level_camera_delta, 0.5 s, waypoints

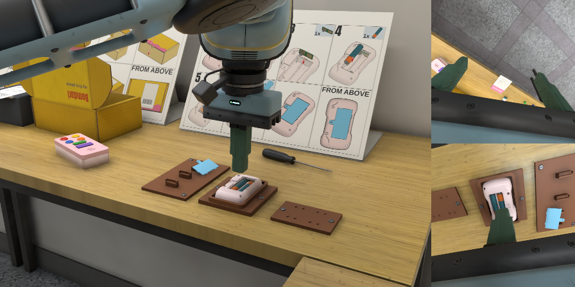R 35 287 692, -2 100 2, -88 -3 48, 0. L -508 73 698, 0 100 0, -100 0 10, 110. Camera 1145, 0 34 94, 100 1 0

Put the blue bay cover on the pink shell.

R469491564526416518562 L500500500
